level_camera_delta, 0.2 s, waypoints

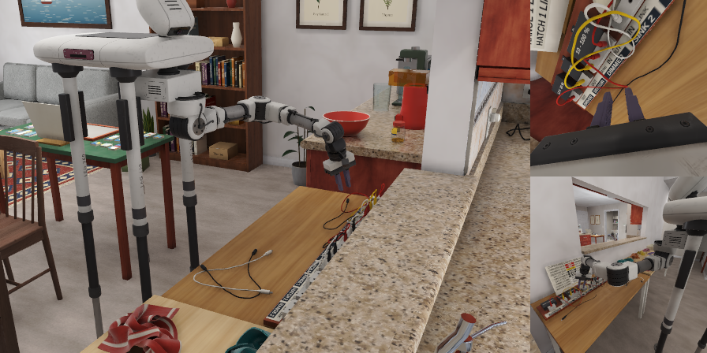R 294 703 1895, 25 96 12, -87 28 -41, 24. Base. Camera 1564, 0 33 94, 100 1 0

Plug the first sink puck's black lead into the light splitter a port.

R513510551522515510500 B500500500
